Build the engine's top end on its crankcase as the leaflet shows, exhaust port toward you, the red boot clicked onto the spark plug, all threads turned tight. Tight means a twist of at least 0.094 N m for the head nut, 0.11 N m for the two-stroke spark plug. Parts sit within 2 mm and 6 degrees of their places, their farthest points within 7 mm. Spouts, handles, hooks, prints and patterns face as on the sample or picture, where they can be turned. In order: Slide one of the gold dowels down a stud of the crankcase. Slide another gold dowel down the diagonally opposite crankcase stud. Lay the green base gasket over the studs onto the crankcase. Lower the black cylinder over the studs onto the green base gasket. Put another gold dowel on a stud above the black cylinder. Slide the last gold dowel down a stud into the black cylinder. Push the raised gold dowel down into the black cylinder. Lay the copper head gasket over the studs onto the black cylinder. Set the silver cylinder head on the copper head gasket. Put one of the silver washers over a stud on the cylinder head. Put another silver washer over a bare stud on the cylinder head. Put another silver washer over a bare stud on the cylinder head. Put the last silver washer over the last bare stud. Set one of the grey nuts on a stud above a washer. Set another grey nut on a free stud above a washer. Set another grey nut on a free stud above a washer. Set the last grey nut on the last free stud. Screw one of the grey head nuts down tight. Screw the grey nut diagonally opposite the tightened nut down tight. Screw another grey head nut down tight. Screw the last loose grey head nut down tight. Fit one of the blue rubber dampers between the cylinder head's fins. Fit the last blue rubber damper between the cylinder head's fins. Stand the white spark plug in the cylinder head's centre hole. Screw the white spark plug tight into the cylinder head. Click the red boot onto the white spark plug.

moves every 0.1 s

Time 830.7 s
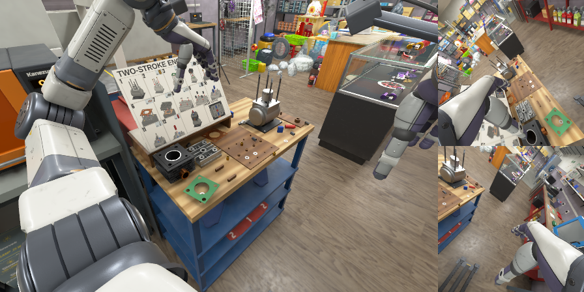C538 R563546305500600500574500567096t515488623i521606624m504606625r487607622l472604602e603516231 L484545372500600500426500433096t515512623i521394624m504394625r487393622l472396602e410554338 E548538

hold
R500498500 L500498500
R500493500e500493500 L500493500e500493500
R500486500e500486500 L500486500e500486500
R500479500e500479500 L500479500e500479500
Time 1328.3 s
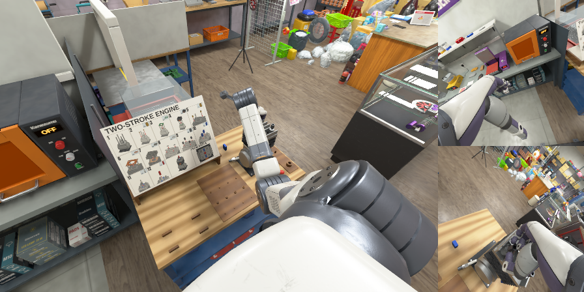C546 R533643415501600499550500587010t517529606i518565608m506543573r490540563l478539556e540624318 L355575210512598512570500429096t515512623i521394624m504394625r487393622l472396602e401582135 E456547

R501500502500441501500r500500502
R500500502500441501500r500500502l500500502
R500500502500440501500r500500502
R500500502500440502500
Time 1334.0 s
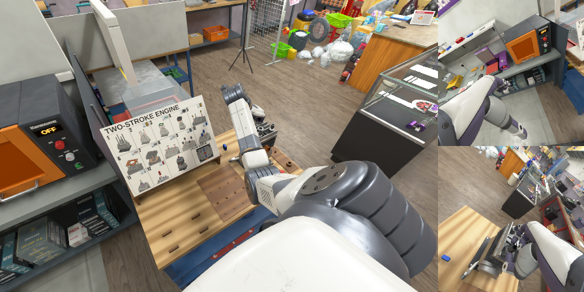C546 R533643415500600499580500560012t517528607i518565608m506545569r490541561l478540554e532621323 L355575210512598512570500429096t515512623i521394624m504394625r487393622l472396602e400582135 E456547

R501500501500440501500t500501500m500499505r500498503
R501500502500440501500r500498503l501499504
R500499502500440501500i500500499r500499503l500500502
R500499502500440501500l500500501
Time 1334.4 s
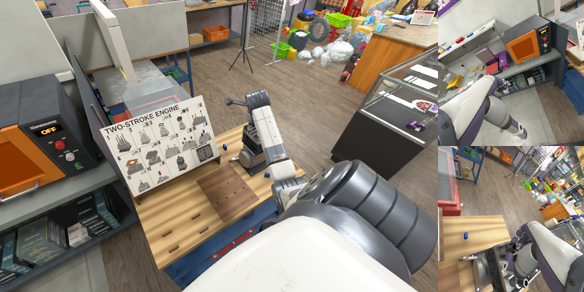C546 R533643415501600499513501599010t517529607i517565608m506543574r490539564l479539559e551623317 L355575210512598512570500429096t515512623i521394624m504394625r487393622l472396602e400582135 E456547

R500499502500440501500r500501501
R500500502500440502500r500501501
R499500502500440502500r500501501
R499500502500440502500r500500501
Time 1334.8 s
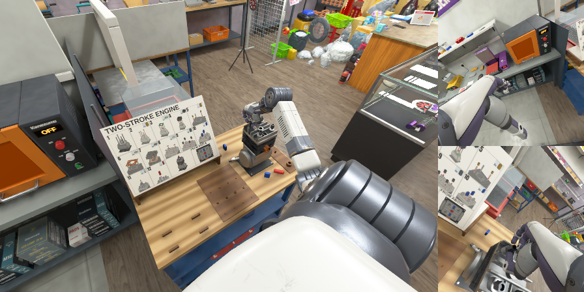C546 R532643415501600500438501579010t517529606i518565607m506544574r490540565l479539559e566615322 L355575210512598512570500429096t515512623i521394624m504394625r487393622l472396602e400582135 E456547

R499499502500441501500e500466537
R499499501499441501500
R499499501499442501500
R500499500500449501500
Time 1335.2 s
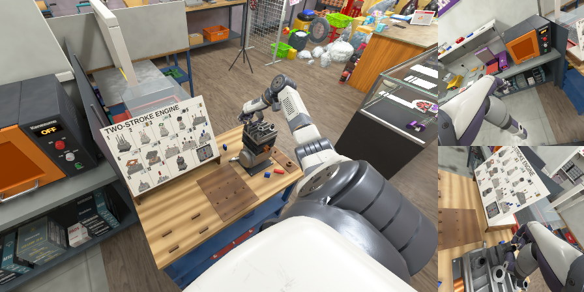C546 R532644416501600500401501512010t517529606i518565607m506544574r490540566l479539559e563601337 L355575210512598512570500429096t515512623i521394624m504394625r487393622l472396602e400582135 E456547

R500499500500459501500
R500499499500475500500
hold
hold
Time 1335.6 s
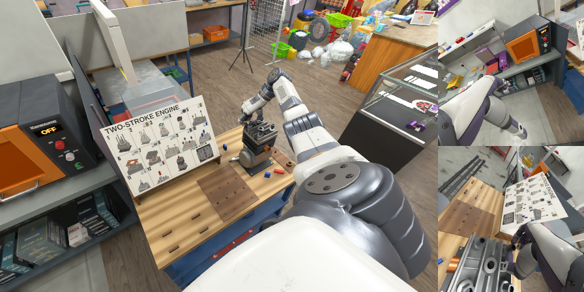C547 R532643415500600500403500474010t517529606i518565607m506544574r490540566l479539559e556590346 L355575210512598512570500429096t515512623i521394624m504394625r487393622l472396602e401582135 E456547

hold
hold
R500500501500501500500t500505500i500495500
hold
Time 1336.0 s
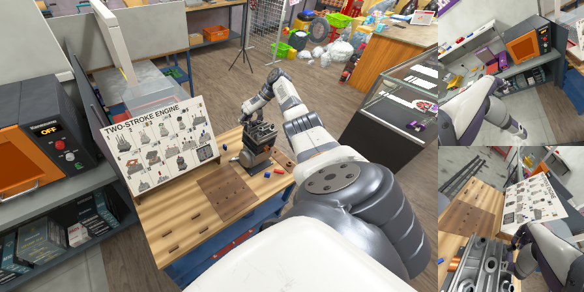C547 R532643416500600500403500475009t517530607i518564608m506544574r490540566l479539559e556590346 L355575210512598512570500429096t515512623i521394624m504394625r487393622l472396602e400582135 E456547

R500500500500502500500
R500500500500504500500t500498500i500495500
R500500500500515500500
R500500500500527500500i500500499
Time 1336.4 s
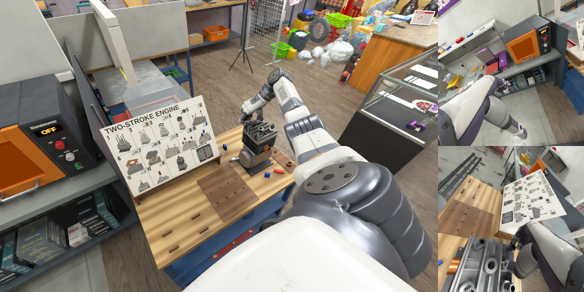C547 R532643416501600500402500482005t517531607i518559608m506544574r490540566l479539559e558592344 L355575210512598512570500429096t515512623i521394624m504394625r487393622l472396602e401582135 E456547

R501501500500542500500t501512494i502490493m500500499r500501499l500500499
R502500500500552500500t503523487i504481486m500500497r500500497l500500497e527541457
R502500499500558501500t505531478i506475479l501500497
R501499499501560500500m500500497r500500497
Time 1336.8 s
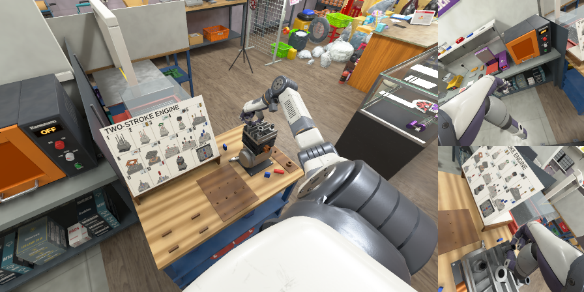C547 R532643416501600499410501543002t516534606i519558606m506544571r490540563l479539557e567606330 L355574210512598512570500429096t515512623i521394624m504394625r487393622l472396602e400582135 E456547

R500499498501560500500t506530477i506473478m500500497r500500497l501501498e499532464
R500500499501561500500m500500497l500500498
R499500499500561500500i507472477m500500497r500500497l500500498
R499500499500560500500i507472476m500500497l500500498
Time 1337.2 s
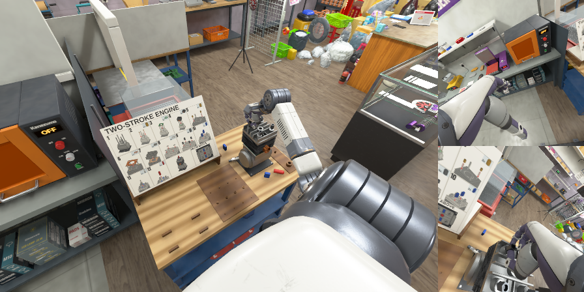C546 R533643415500600500467500595001t516535606i519558607m506544568r491540560l479540555e565618318 L355575210512598512570500429096t515512623i521394624m504394625r487393622l472396602e400582135 E456547

R499500500500560499500m500500497r500501497l500501498
R499500500500560499500
R498500500499560499500m500501497l500501498
R498500500499560500500r499501499
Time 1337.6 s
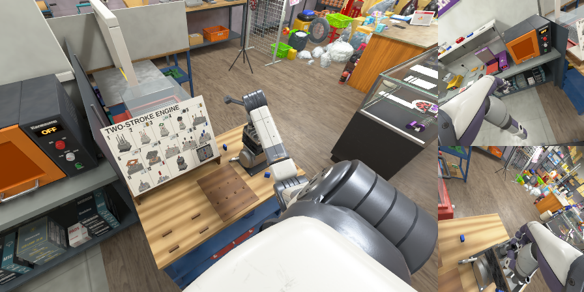C546 R533643415500600500544500590001t516535607i518558607m506544564r491541558l479541552e548623318 L355575210512598512570500429096t515512623i521394624m504394625r487393622l472396602e401582136 E456547

R498500501499560500500
R498500501499561499500
R498500501499560499500r500501499l500501499
R498500502499558499500
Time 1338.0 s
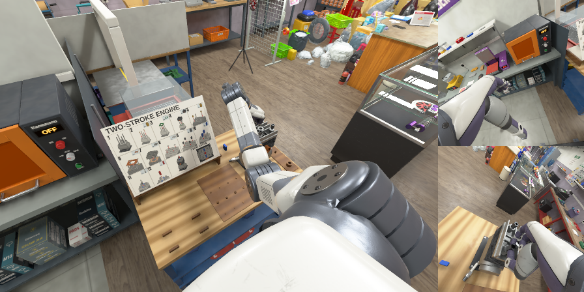C546 R533643414500600501595500532001t516535607i518558607m506545563r490542557l478541551e528617328 L355575210512598512570500429096t515512623i521394624m504394625r487393622l472396602e401582136 E456547

R498500502499552500500
R499500502499541500500
R500500502499524500500
R500500502499510500500
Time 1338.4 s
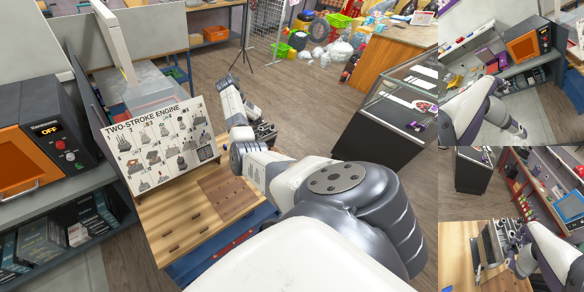C546 R532643414500600501597500477001t516535606i518558607m506545563r490542556l478542551e519605338 L355575210512598512570500429096t515512623i521394624m504394625r487393622l472396602e401582136 E456547

hold
hold
R501501501500500500500
hold
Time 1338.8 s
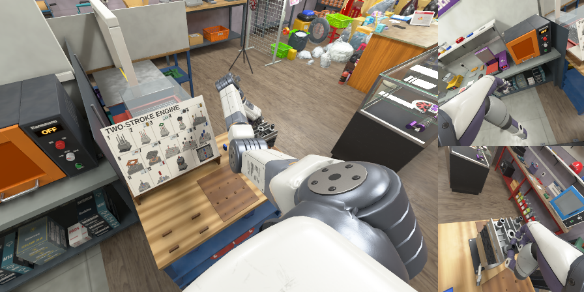C546 R532643414501600501597500475001t516535606i518558607m506545563r490542556l478542551e518604338 L355575210512598512570500429096t515512623i521394624m504394625r487393622l472396602e401582136 E456547

hold
hold
R501500502499499501500t506526480i506475480r500501500
R501500502498496501500t502512493i502488493
R501500502498485501500t500499500i500501500r500499500
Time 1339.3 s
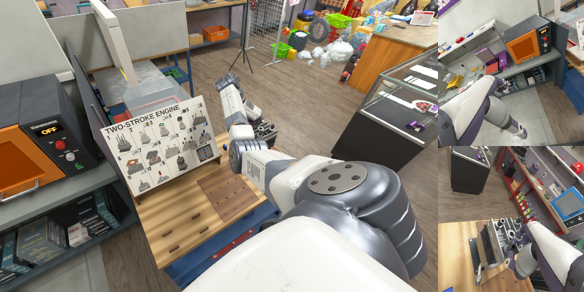C546 R532643414500600500597500477001t516535607i518558607m506545563r490543556l478542551e519604338 L355575210512598512570500429096t515512623i521394624m504394625r487393622l472396602e401582136 E456547

R501500502499472500500t500497500i500503500r500499500
R501500502499457500500t500495500i499505500
R501500501499446500500t501494501i499506500m500499504r500499504l500499503
R501499501499441500500t501495499i499504500m500498507
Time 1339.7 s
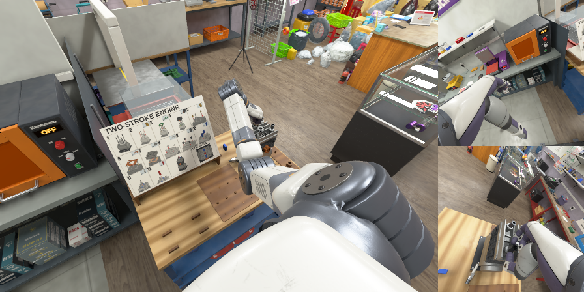C547 R533644414500600499594500534010t516529607i518564607m506544565r490541558l478541552e525615329 L355575210512598512570500429096t515512623i521394624m504394625r487393622l472396602e401582135 E456547

R501499500500439500500t501499499m500498507r500498504l501498506e547527470
R500499501500439500500m500500506r500499505l500499503
R500500501500439501500t501502500m500501504
R500500502500440501500m500501503r500501503l500500502
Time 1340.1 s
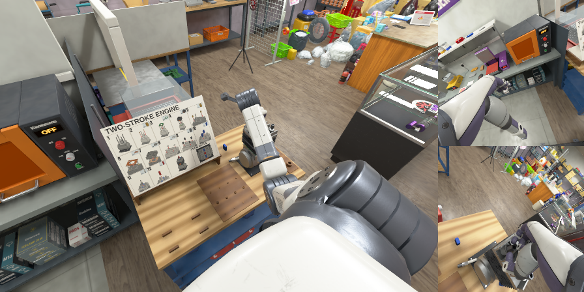C546 R533643415501600499541501591010t517529606i517565607m506543573r490540564l478540556e543623319 L355575210512598512570500429096t515512623i521394624m504394625r487393622l472396602e401582135 E456547

R500500502500440501500r500500502
R500499502500440501500i500499500m500500501r500500502
R500499502500440501500l500500501
R500499502500440502500
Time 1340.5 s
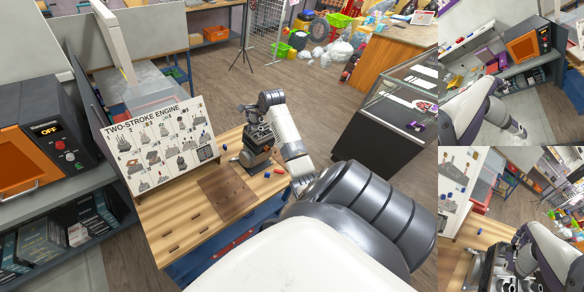C546 R533643415502600499465501594009t518530606i518565607m506543574r490540566l478540558e561620318 L355575210512598512570500429096t515512623i521394624m504394625r487393622l472396602e400582135 E456547

R499500502500440502500l501500501
R499500502500440502500l501499501
R499500502499440501500
R498499501499440501500e486462544
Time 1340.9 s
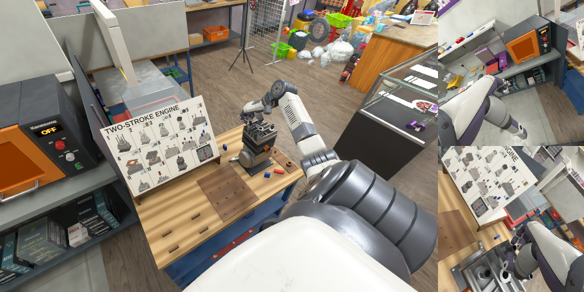C546 R532644416501600500413501550009t518530606i518565607m506543574r490540566l479539559e568608328 L355575210512598512570500429096t515512623i521394624m504394625r487393622l472396602e400582135 E456547

R499499501499441501500
R499499500500449501500
R500499500500459501500
R500499499500476501500
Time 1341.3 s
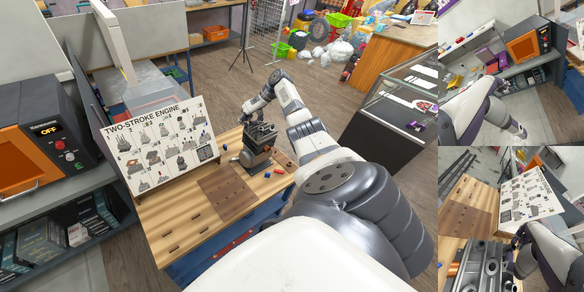C547 R532644415500600500402500479009t518530606i518565607m506543574r490540566l479539559e559593343 L355575210512598512570500429096t515512623i521394624m504394625r487393622l472396602e401582135 E456547

R500499499500489500500
hold
R500500500
hold
Rt500505500i501495500
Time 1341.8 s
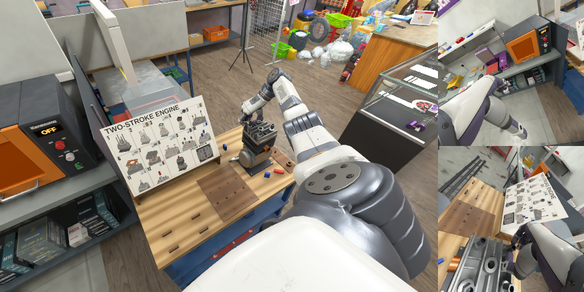C546 R532643416500600500403500474009t518530606i518565607m506543574r490540566l479539559e556590346 L355575210512598512570500429096t515512623i521394624m504394625r487393622l472396602e400582135 E456547

R500500500500501500500
R500500500500502500500i501495500
R500500500500502500500t500498500i500495500
R500500500500509500500t500503498i500495498
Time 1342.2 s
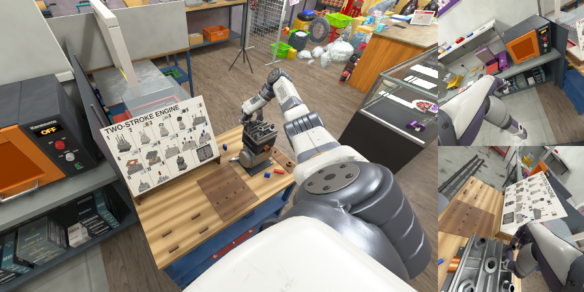C546 R532643416500600500403500476004t517532607i518559608m506543574r490540566l479539559e556590346 L355575210512598512570500429096t515512623i521394624m504394625r487393622l472396602e400582135 E456547

R500500500500521500500t502517490i503484489m500500498r500500498l500501498
R501500500500536500500t504528481i506477481m500500497r500500497
R502500500500548500500t505530478i506475478m500500497l501500497
R501500500500555500500t506531477i506473477m500500497r500500497l501500498e525539456
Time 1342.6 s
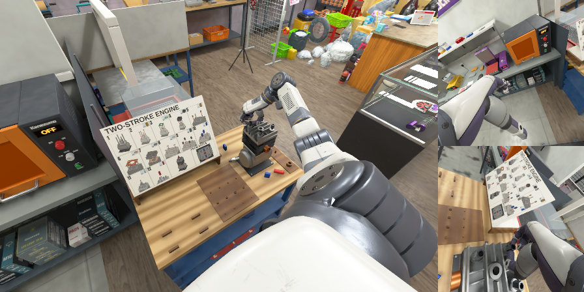C547 R532643416501600499400501508002t516534606i519557607m506543571r490540564l479540557e565600336 L355575210512598512570500429096t515512623i521394624m504394625r487393622l472396602e401582135 E456547

R501500499500559500500m500500497r500500497l501500498
R500500499501560500500t507530476i507472477m500500497r500500497l500500498e506534461
R500500499501560500500i507472476m500500497r500500497l500500498
R499500499500560500500
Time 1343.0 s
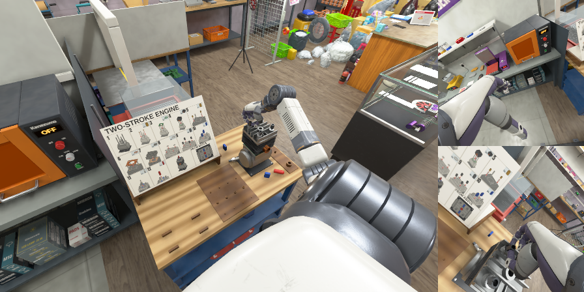C546 R533643416500600500441500581001t516535606i518558608m507543567r491540560l479540554e569613321 L355575210512598512571500429096t515512623i521394624m504394625r487393622l472396602e400582135 E456547

R499501499500560499500m500500497r500501497l500501498e470525486
R499501500500561499500
R499500500500560499500
R498500500499560499500m500501498r499501499l500501499
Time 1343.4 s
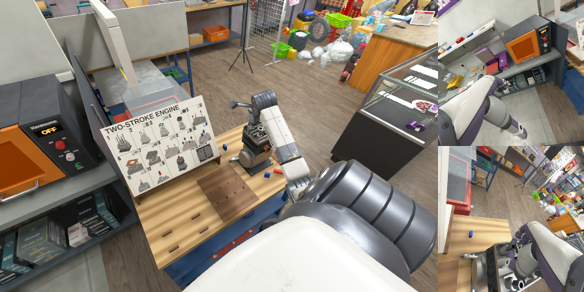C546 R533643415499600500516500599000t516536606i518558608m507543564r491541557l479541552e556622317 L355575210512598512570500429096t515512623i521394624m504394625r487393622l472396602e400582136 E456547

R498500501499560499500
R498500501499561499500
R498500501499561499500m500501499r500501499l500501499
R498500501499560499500
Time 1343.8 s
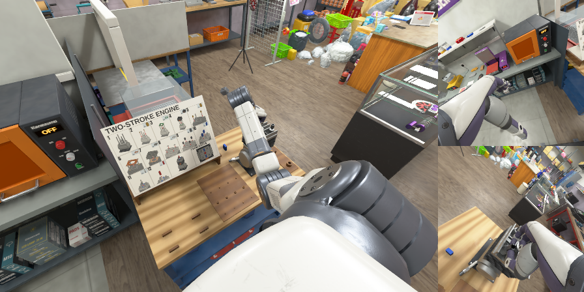C546 R533643415500600500582500558001t516535606i518558608m507545563r490542557l478542551e536621324 L355575210512598512570500429096t515512623i521394624m504394625r487393622l472396602e401582136 E456547

R498500502499560500500
R498500502499556500500
R499500502499547500500
R499500502499532499500
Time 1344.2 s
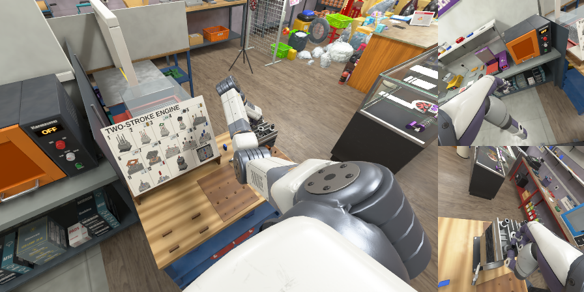C546 R533643414500600501599500489001t516536606i518558608m507545562r490542556l478542551e521608336 L355575210512598512570500429096t515512623i521394624m504394625r487393622l472396602e401582136 E456547

R500500502499516500500
hold
hold
R501501501500500500500
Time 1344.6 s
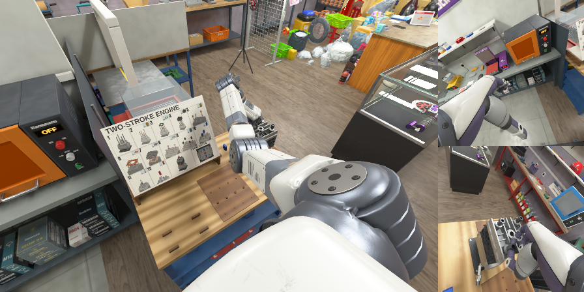C546 R532643414500600501597500475001t516536606i518559608m507545562r490542556l478542551e519604338 L355575210512598512570500429096t515512623i521394624m504394625r487393622l472396602e401582136 E456547

hold
hold
hold
R501500502t506526480i506474480r500501500
R501500502498496501500t503512493i503488493
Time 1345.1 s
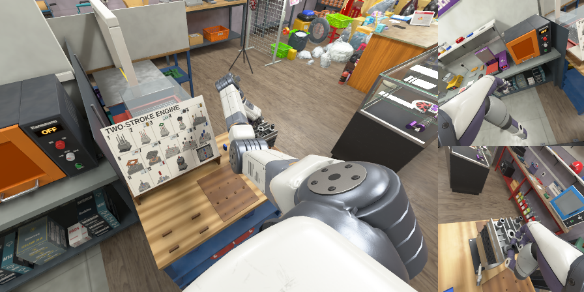C546 R532643414501600501597500475001t516536606i518558608m507545562r490542556l478542551e519604338 L355575210512598512570500429096t515512623i521394624m504394625r487393622l472396602e401582136 E456547

R501500502498485501500t500499500i500501500r500499500
R501500503499472500500t500497500i498503500r500499500
R501500503499457500500t500495500i496505500
R501500502499446500500t501494501i498507500m500499504r500500503l500498503
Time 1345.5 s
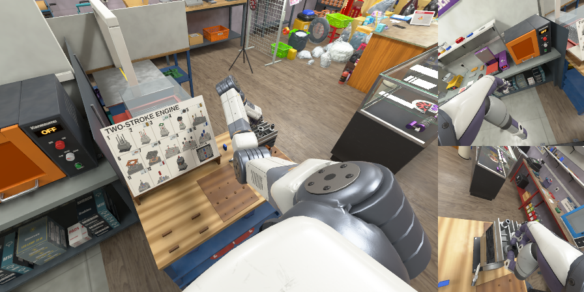C547 R533643414500600500600500506006t516532606i519561608m507545562r490542556l478542551e523611332 L355575210512598512570500429096t515512623i521394624m504394625r487393622l472396602e401582135 E456547

R501500500500441500500t502495500i499504500m500498507r500499503l500499503
R501499500500440500500t501498500m500499508r500499507l500499503e548526470
R501499501500440500500t501501499m500500507l501498504
R500499502500440501500m500500505
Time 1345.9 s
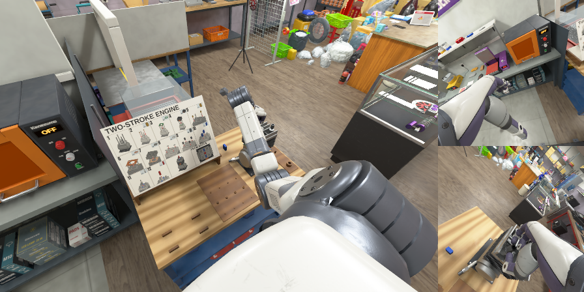C546 R533643415501600499566500575011t517528606i518565608m507544571r490540563l478540555e540622321 L355575210512598512570500429096t515512623i521394624m504394625r487393622l472396602e401582136 E456547

R500500502500440501500r500500502l501499503
R500500502500440501500r500500502
R500499502500441501500l500500502
R500499502500440501500r500500501l500500502
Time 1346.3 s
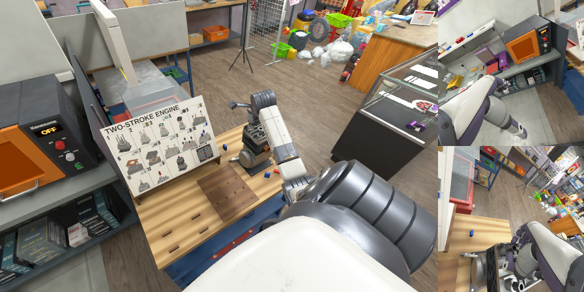C546 R533644415501600499493501600010t517529606i518565608m507543574r490540565l479539558e558621317 L355575210512598512570500429096t515512623i521394624m504394625r487393622l472396602e400582135 E456547

R499499502500440501500
R499500502500440502500
R499500502499441502500
R499500502499441502500e498467537
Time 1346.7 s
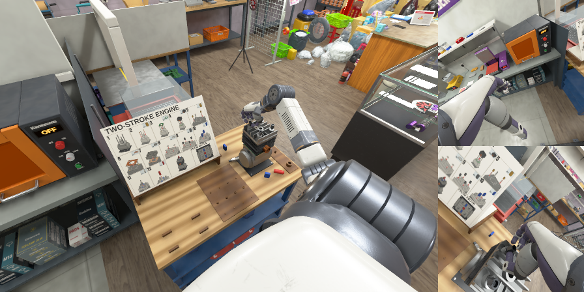C546 R532644415501600500424501565010t517529606i518565608m507543574r490540566l479539559e569611324 L355575210512598512570500429096t515512623i521394624m504394625r487393622l472396602e400582135 E456547

R499499501499440501500
R499499500500441501500
R500498500500448501500
R500499500500459501500
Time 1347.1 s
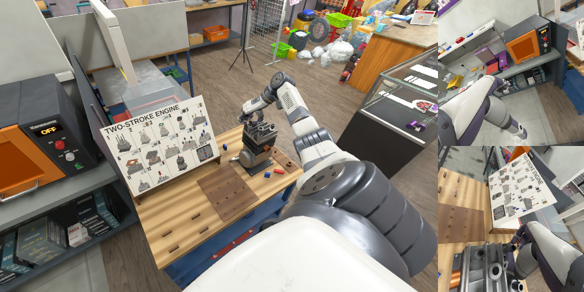C547 R532643416500600500400500496010t517529606i518565608m507543574r490540566l479539559e562596340 L355575210512598512570500429096t515512623i521394624m504394625r487393622l472396602e400582135 E456547

R500499500500475500500
hold
hold
hold
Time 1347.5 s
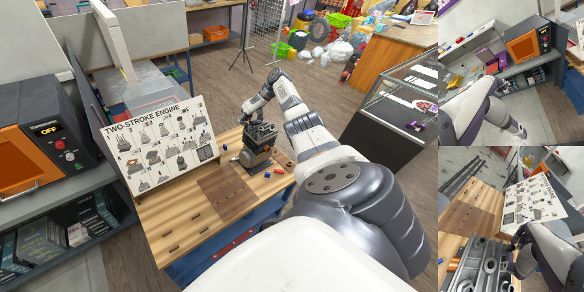C546 R532643416500600500403500474010t517529606i518565608m507543574r490540566l479539559e556590346 L355575210512598512570500429096t515512623i521394624m504394625r487393622l472396602e401582135 E456547

hold
R500500500500501500500t500504500i500495500
hold
R500500500500502500500t500504500i501495500
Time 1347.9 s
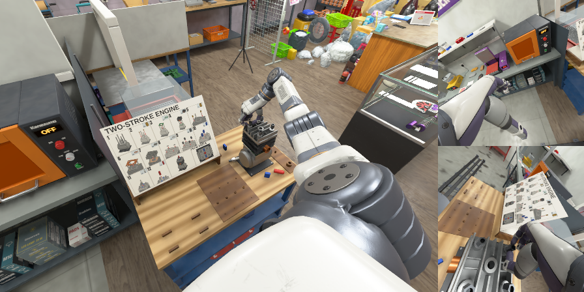C547 R532643415500600500403500475006t517532606i518562608m507543574r490540566l479539559e557590346 L355575210512598512570500429096t515512623i521394624m504394625r487393622l472396602e400582135 E456547

R500500500500504500500t500498500i501495500
R500500500500515500500i501495500
R500500500500527500500t500499500i500499500
R501501500500542500500t502513495i502489493m500500499r500500499l500500499
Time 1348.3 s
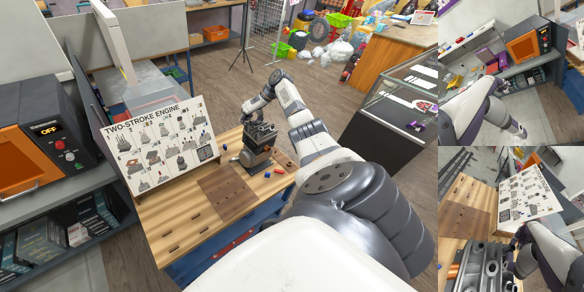C547 R532643416501600500400501493005t517530606i519557608m507543574r490540566l479539559e562595341 L355575210512598512570500429096t515512623i521394624m504394625r487393622l472396602e401582135 E456547

R502500500500553500500t503525486i504480484m500500497r500500497l500500497e529538458
R502500499500559500500t505531478i507475477l501500497
R502500499500560500500i506474477m500500497r500500497e512535459
R501500499501560500500t505531476i507472475m500500497r500500497l501501498
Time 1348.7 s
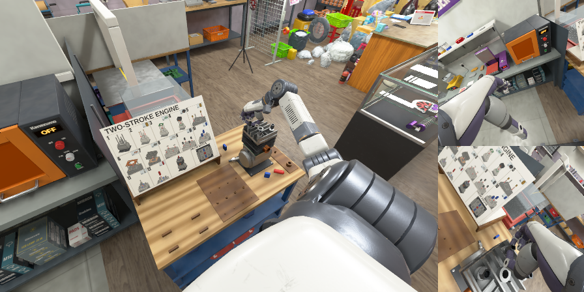C547 R532643416501600499421501561001t518534606i519558608m507543571r490540563l479539557e570609326 L355575210512598512570500429096t515512623i521394624m504394625r487393622l472396602e400582135 E456547

R500500499501559500500m500500497l500500498
R499500499501560500500i507471474m500500497r500500497l500500498e477527480
R499500499500560500500m500500497l500500498
R498500500500561500500i508470473m500500497r500501497l500501498
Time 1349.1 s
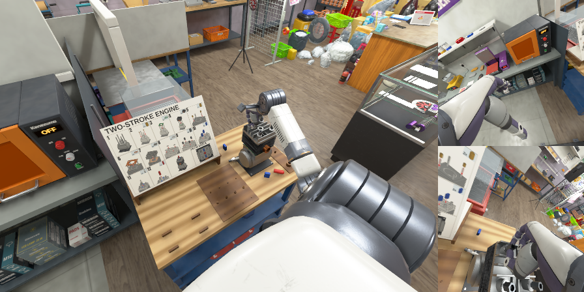C546 R533643415500600500486500599000t518536606i519559608m507544567r491540559l479539554e564619317 L355575210512598512571500429096t515512623i521394624m504394625r487393622l472396602e400582135 E456547

R498500500500561500500
R498500501500560499500m500501498r499501498l500501498
R498500501499560499500
R498500501499560499500
